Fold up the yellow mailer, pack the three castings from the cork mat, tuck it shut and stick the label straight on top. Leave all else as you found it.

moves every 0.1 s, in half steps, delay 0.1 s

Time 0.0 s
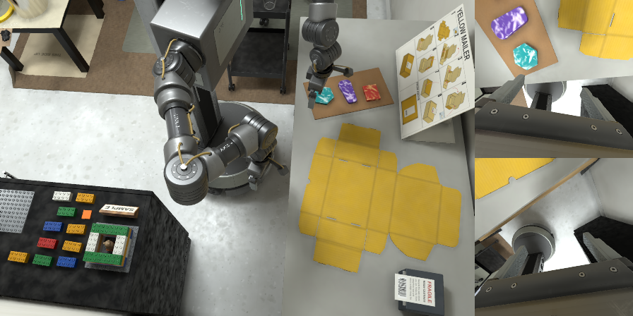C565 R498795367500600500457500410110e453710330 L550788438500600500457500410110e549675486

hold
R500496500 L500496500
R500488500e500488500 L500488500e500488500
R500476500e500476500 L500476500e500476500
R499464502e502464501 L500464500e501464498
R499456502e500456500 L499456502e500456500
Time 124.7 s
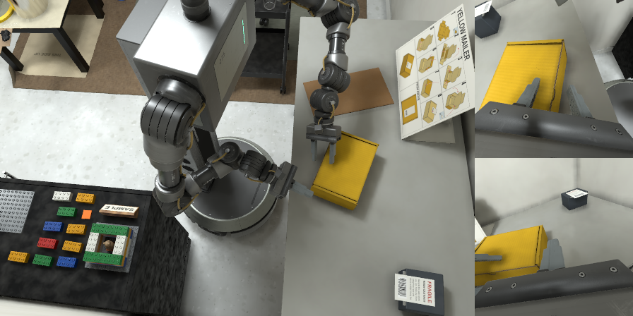C565 R539795346586534461459500409000e426785344 L553809381501570429417541539054e569746491

R500500500e508542515 L501500498e513516500
Re508536515 Le511514499
R500502500e506530514 Le509512499
R500502500e505522510
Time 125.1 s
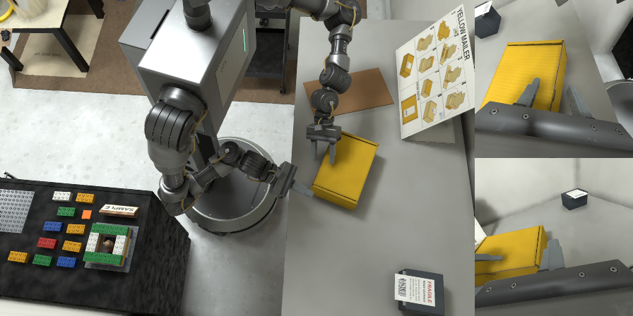C565 R539795346586534461459500409000e428793347 L553809381501570428417541539054e572750491

Re505512506 L500502500
hold
hold
R522492465474484502513 L499486502
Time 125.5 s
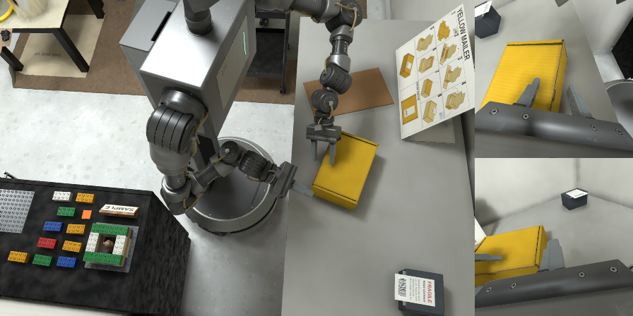C565 R539796346586534461459500409000e428796349 L553809381501570429417541539054e573751491

R545484430448470507518 L497470501
R557480405432462508500 L498460499
R559482405432460508504 L499462496500500500494
R561486408432460508500 L509464497502498501500
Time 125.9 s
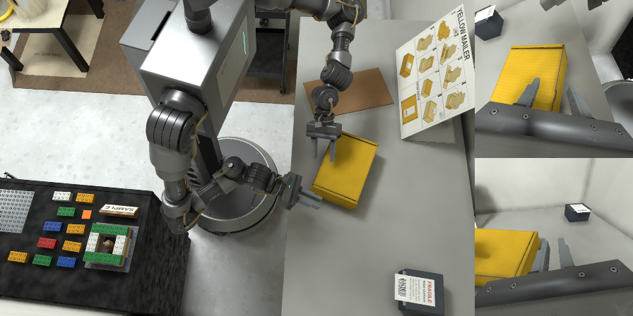C565 R546793335591527467474472407018e431791327 L553804381501570429417541539054e574748491

R564490405432462508500 L520466498503498503482
R567496402435462507500 L537468491506496506500
R570500398439462508503 L551472485508494507488
R570504396441464509500 L558472483508494507500
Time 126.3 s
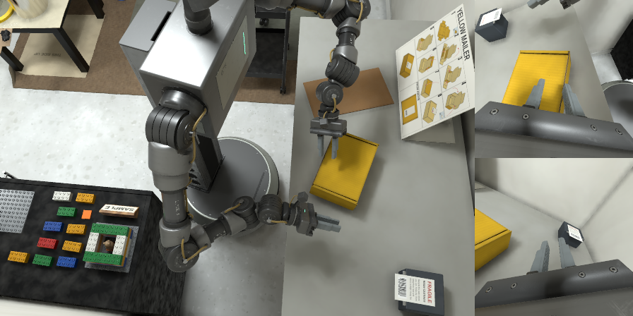C565 R558791317596519481499432427020e436773298 L556797380501571430416538538036e578742488

R570506396441466509506e549426438 L558470483508492507476e519450472
R571512401445468508500e558442455 L557470485508492507500
R574514400448470507506 L559470485510492507500
R573518401450470507500 L560472483510494507500
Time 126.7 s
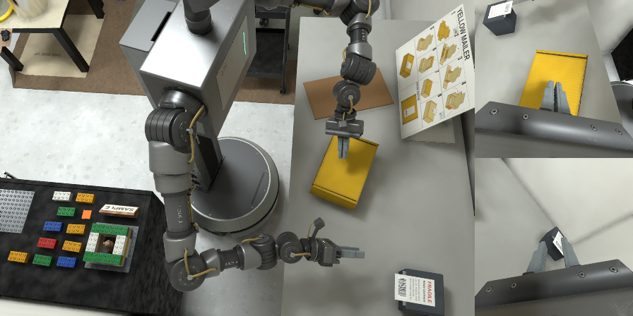C565 R572792296598520496517409462029e446759285 L568792377501575434412532536000e581732483

R567516408454472506500 L555472484508494507500
R543508438469482505500 L535484490
L513494498501498503500
R500500500
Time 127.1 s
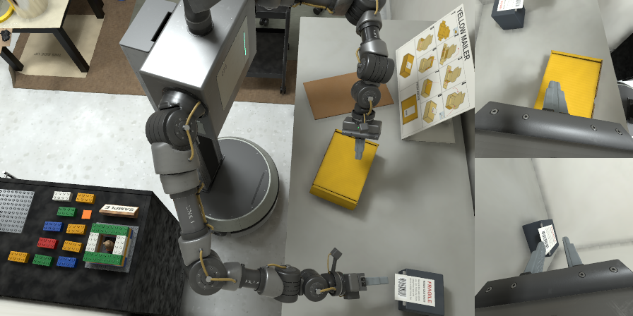C565 R585795278597524507524403494035e460753283 L578787373499579439410526534000e583726478

hold
hold
hold
hold
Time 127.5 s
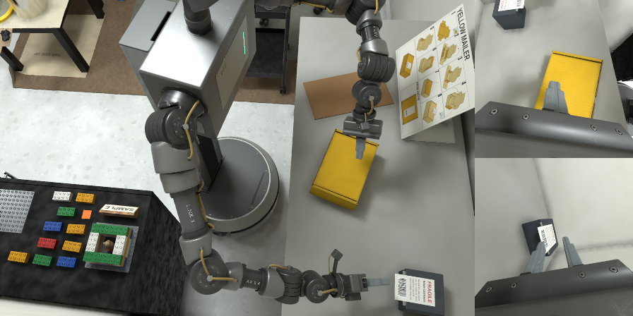C565 R585795278597525507525403495035e460753283 L578787374499579439409526534000e583726478

R500500500 L499500497
hold
hold
hold
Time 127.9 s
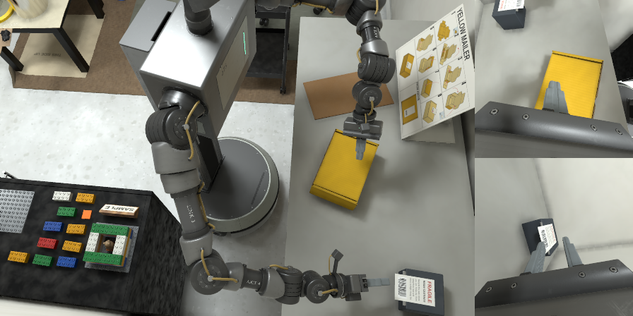C565 R585795278597525507525403495035e460753283 L578787373499579439409526534000e583726477

R511522497499500491497
R521544494497500482500
R527562494495500477500
R530556493496502480500
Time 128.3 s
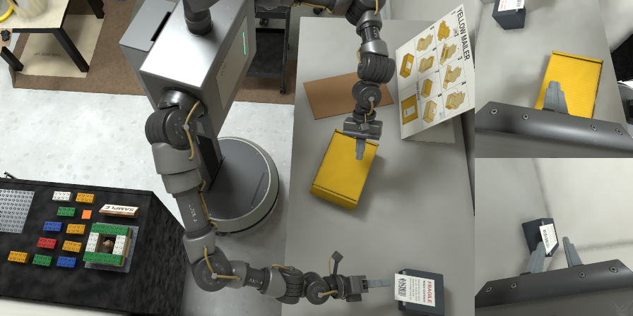C565 R587799278598519507520402496031e464757286 L578787373499579439409526534000e583726477

R546542494498502487500
R560520490
R547504492498500499500
hold
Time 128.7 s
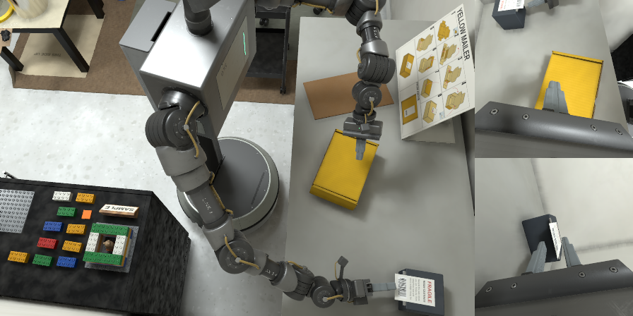C565 R596808276599509507509400498032e479764299 L578787373499579439409526534000e583726477

hold
R498500499500502500483
hold
R501500503500500500500
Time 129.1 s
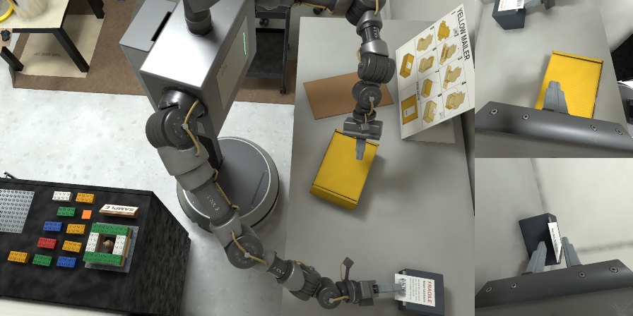C565 R598808275599510506510400498032e483764300 L578787373499579439409526534000e583726477

hold
R500500500500500500485
hold
R498500499
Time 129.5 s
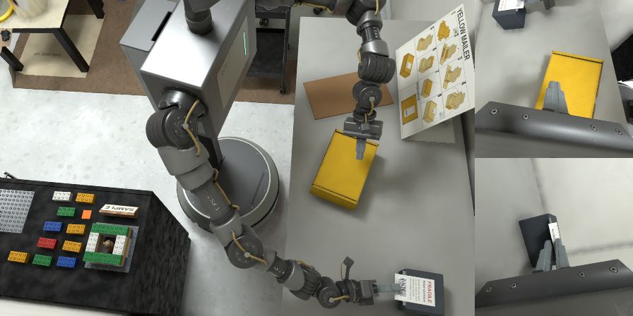C565 R599808275599510506510400498002e483764300 L578787373499579439409526534000e583726477

hold
hold
hold
R498504499
R496496499
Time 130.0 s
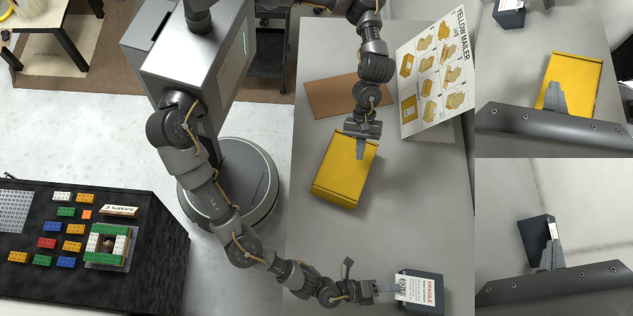C565 R599807275599509506509400498000e483764300 L578787373499579439409526534000e583726477

R494486500
R489472501
R485460502
R485450502
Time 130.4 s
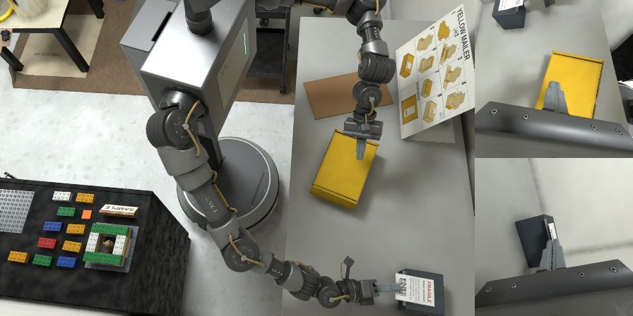C565 R598805275599510506510400498000e479763297 L578787373499579439409525534000e583726477

R489450503
R493468502
R497486501
hold
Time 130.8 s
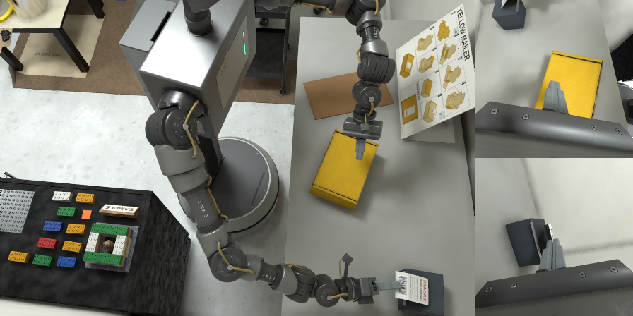C565 R595796276599510506510401498000e472760291 L578787373499579439409526534000e583726477

R500498500
hold
R492496525500502500500
R480490569500506500500
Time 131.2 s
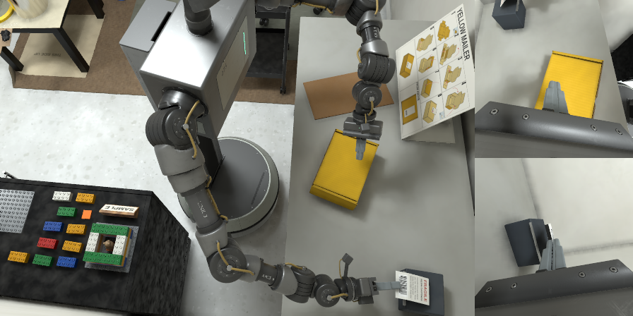C565 R595796276599510506510401498000e472759291 L578787373499579439409526534000e583726477

R466488607502510501500
R463482618502510501500e449518501
R463484618499510502500
R465484619499510502500
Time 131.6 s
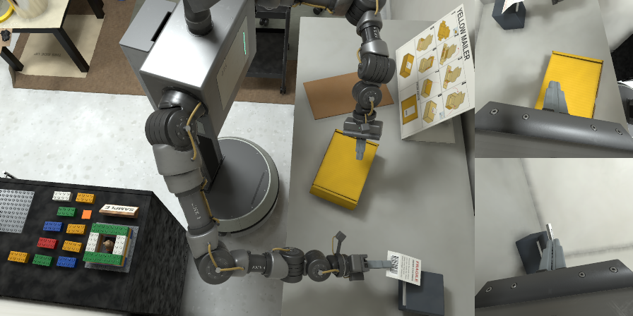C565 R590793293599510501511401497000e462763290 L578787373499579439409526534000e583726477

R465490619500510500500
R464490621502510501500
R464494621500510500500
R463498623500508500500
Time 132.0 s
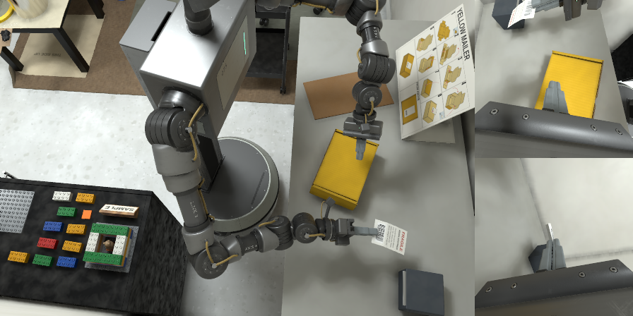C565 R583791317599512493512401496000e458770296 L578787373499579439409525534000e583726477

R465502619500508500500e503562576
R465504617500508500500e504562587
R464504621500508500500e503564604
R462504620500510500500e501562618
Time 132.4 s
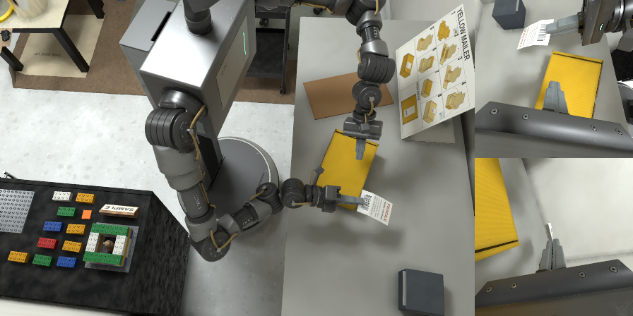C565 R576791341598512488512401495000e458782310 L578787373499579439409526534000e583726477

R462502620500510500500e498556627
R465502619500508500500
R470508602500506500500
R477518574500504500500
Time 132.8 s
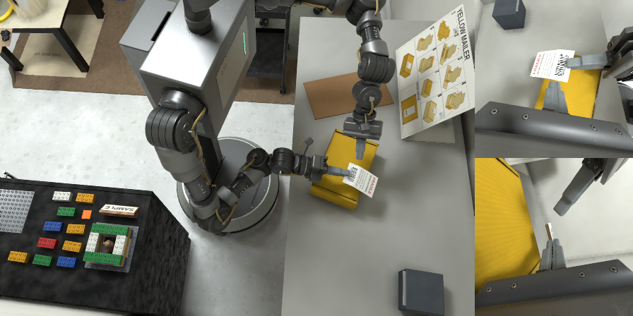C565 R568791365598513482512401494000e458793335 L578787373499579439409526534000e583726477

R483524553
R487528542
R490530531
R490532518
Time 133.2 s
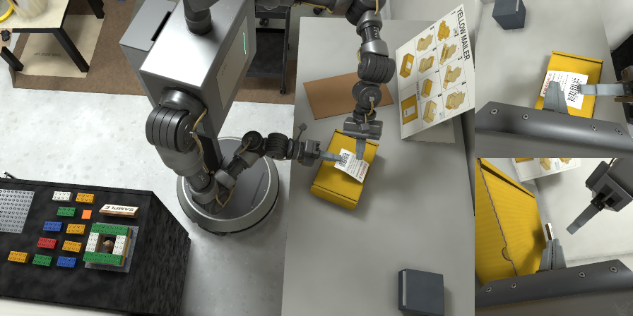C565 R565796378597513480512401494000e455797349 L578787373499579439409526534000e583726477

R491532508
R491534503
R493526502 L505516497
R496514501 L514542494
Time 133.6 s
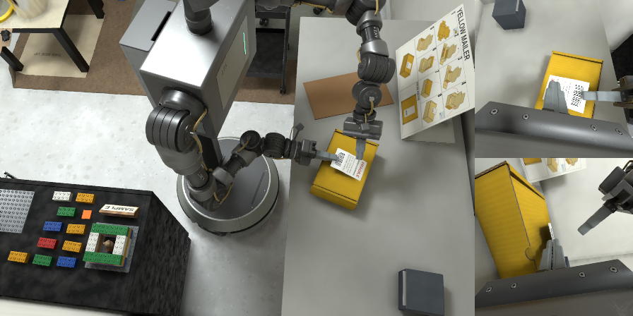C565 R563803381597513480512401494000e453797351 L578787373499579439409526534000e583726477

L517568493500502500500
L510578495
L503568499
L499546502
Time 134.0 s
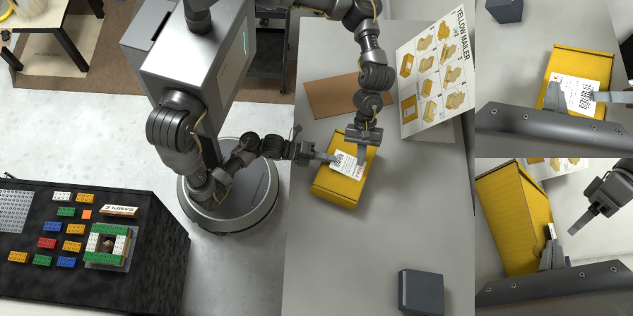C565 R562804381597513480512401494000e452797351 L581800372499579439410525535000e580735476

L500526500
L500522500e497506495
L500518500
hold
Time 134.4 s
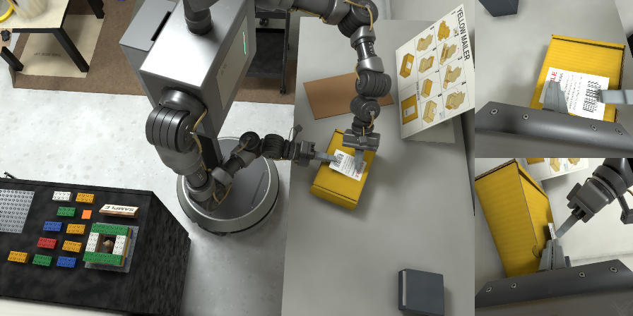C565 R562804381597513480512401494000e453797351 L581805372499579439410526535000e580737475

hold
R500494500500500500512
R500490500
R497488501
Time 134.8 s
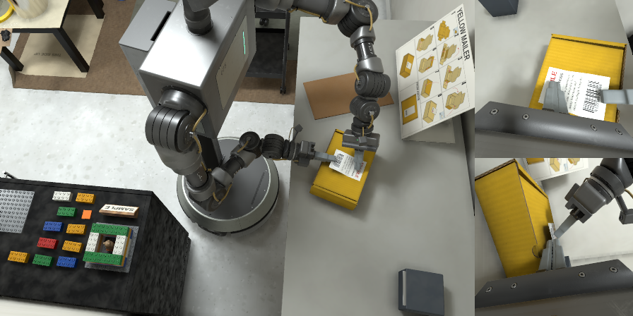C565 R562804381597513480512401494000e453797351 L581806372499579438410526535000e580737475

R490490505
R472490514
R453486515500500500521e470506507 L500506500
R443468486e462502482 L500492500
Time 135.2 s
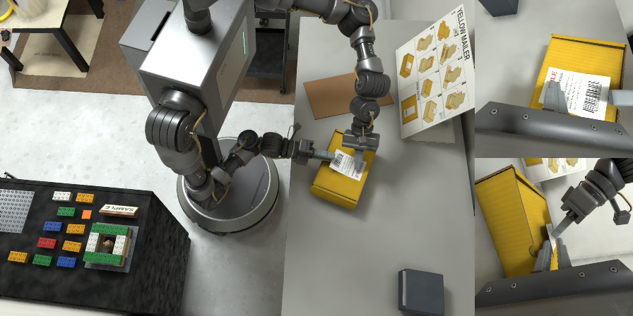C565 R560801382597513480512401494012e451797352 L581806372499579438410526535000e580737475

R444448445500502500521e457496449 L495478503
R451440415e458486426 L465478516
R460442408500500500513e466480416 L437492528
R463442404e468476410 L445516527
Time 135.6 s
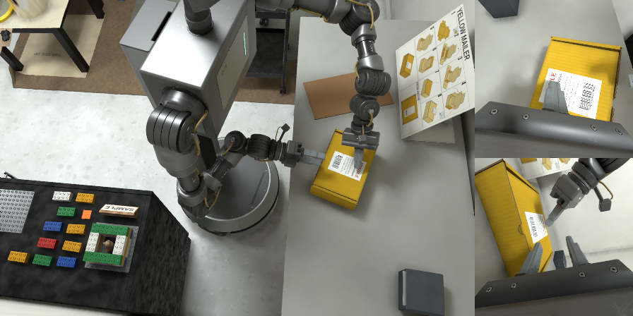C565 R548792372597514480513401494053e441796339 L577803374499579439410526535000e580736479

R468446410e470474415 L477528512
R481466441e481480446 L497526501
R493486475 L501510498
L500490500
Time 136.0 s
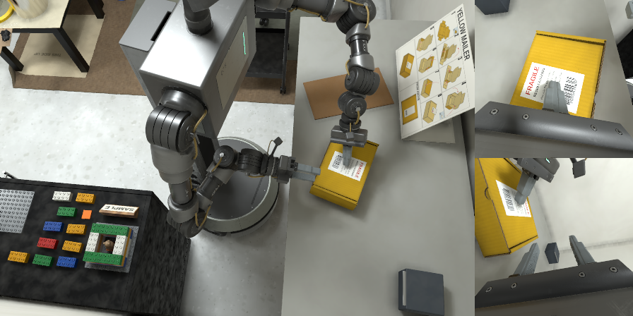C565 R543783358597514480513401494059e437792328 L572806376499579438410526534000e579739480

L495476503
R502500501 L465476516
L438492529
L446516525
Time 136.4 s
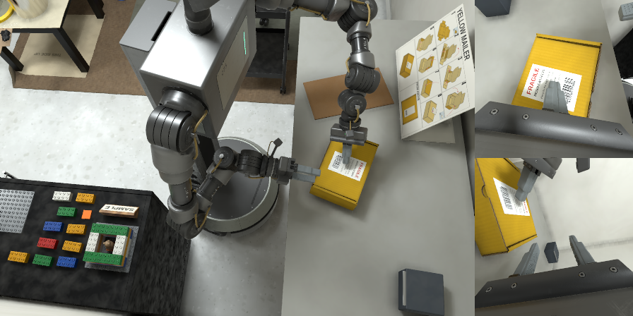C565 R543783357597513480513401494059e437792328 L568803378499579439410526535000e579738483

L477530512
L497528501
L501512498
L501490498
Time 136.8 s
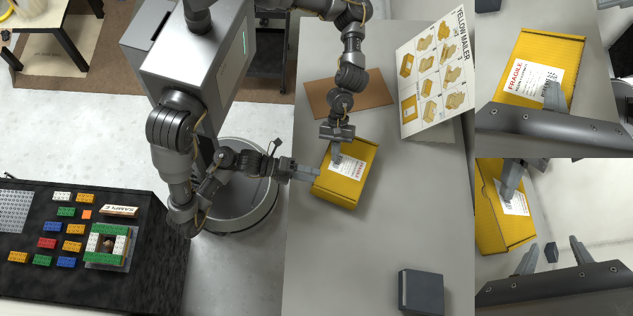C565 R542783357597513480512401494059e437792328 L563806381499579438410526534000e578741484

L501472498
L501472498
hold
L499498502
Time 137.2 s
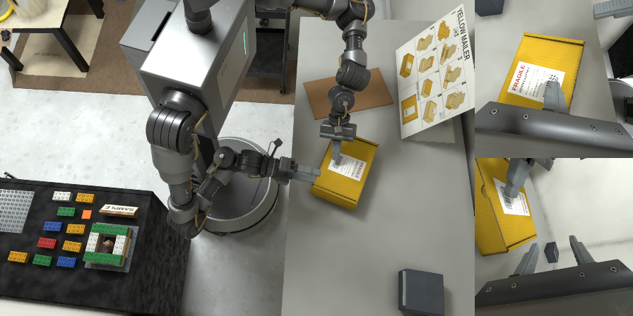C565 R543783357597513480512401494059e437792328 L563803381499579439410526535000e579739484

hold
hold
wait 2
R498498499 L498498499
hold
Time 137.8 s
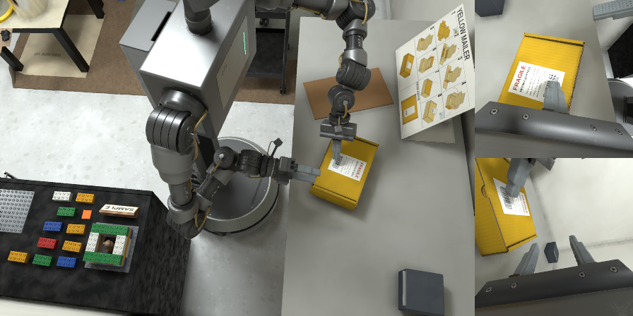C565 R543783357597513480512401494059e437792328 L563803381499579439410526535000e579739484

hold
hold
L505468512500500500524e511470506
L511440524501500498540
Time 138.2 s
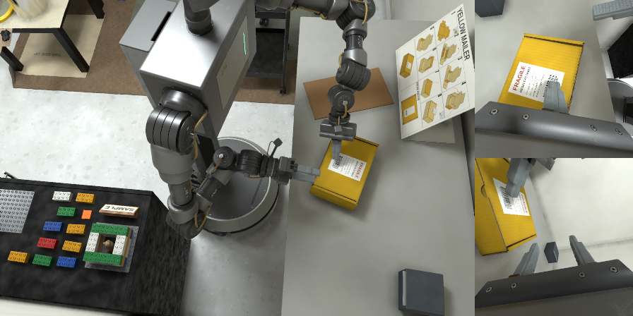C565 R542782357597513480512401494059e437792328 L563802381499579439410526535000e579739484

L527432546501498496500
L540448567504498495540
R499500502 L553458586502498492535
L560464595503498490533
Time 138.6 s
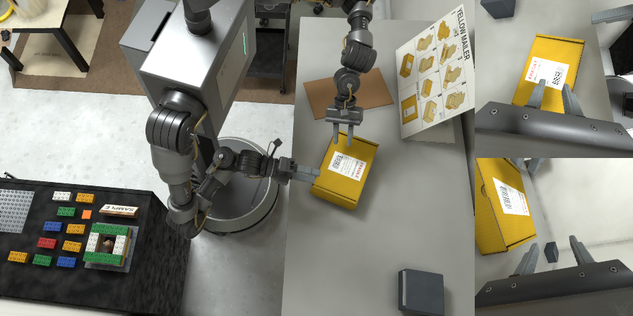C565 R542782357597513480512401494059e437792328 L570789393503580440410529534047e582727496

L563468600503496490500
L562466597503496490518e483458593
L560468596503496490500e477458591
L556470589503498490500
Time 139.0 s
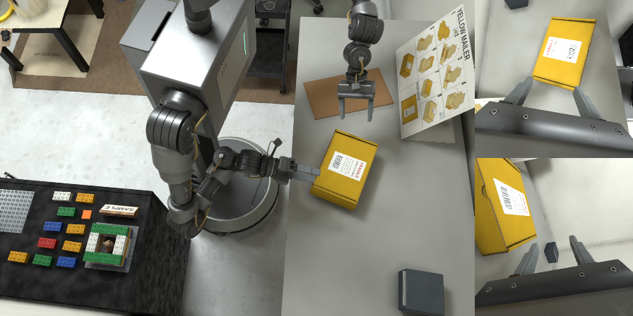C565 R542783357597513480512401494059e437792328 L581783411509580441412534532080e580722511

L536480558
L516492524
hold
hold
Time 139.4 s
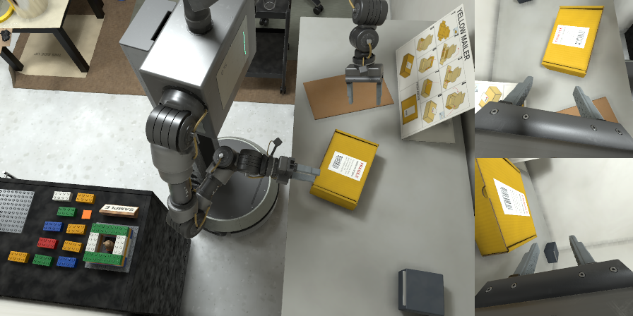C565 R542782358597513480512401494059e437792328 L588780421512580442413536532080e576717522

hold
hold
hold
hold
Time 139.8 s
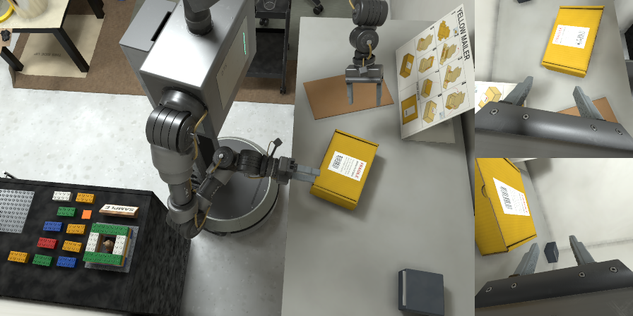C565 R542782357597513480512401494059e437792328 L588780421512581442412536532080e577717522

hold
hold
hold
hold
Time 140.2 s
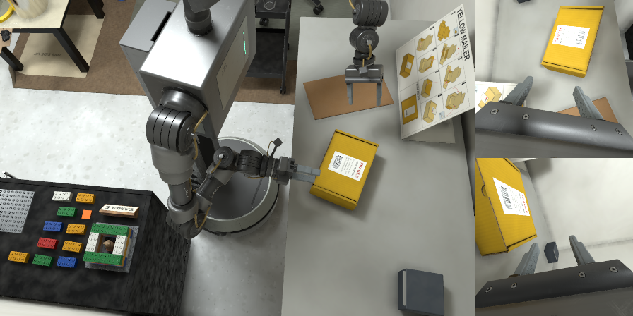C565 R542783357597513480512401494059e437792328 L588780420512581442412536532080e577717522

hold
hold
hold
hold
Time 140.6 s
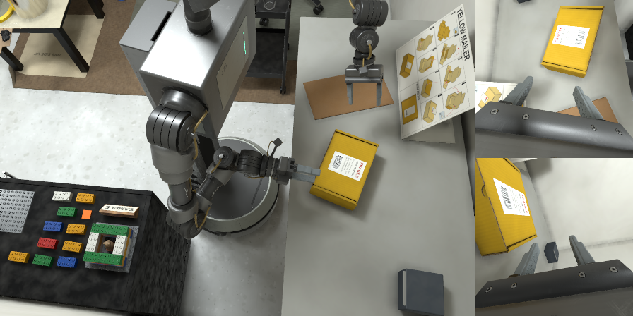C565 R542783357597513480512401494059e437792328 L588780420512581442412536532080e577717522

hold
hold
hold
hold
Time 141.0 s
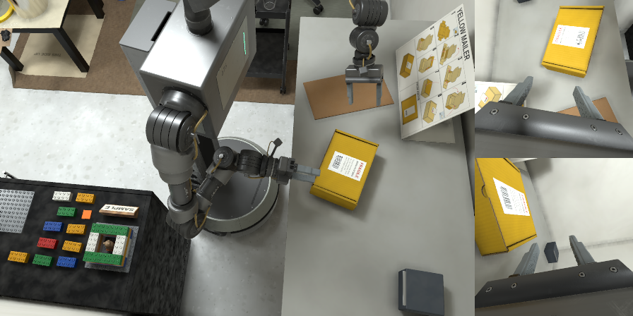C565 R542783357597513480512401494059e437792328 L588780420512581442412536532080e577717522

done
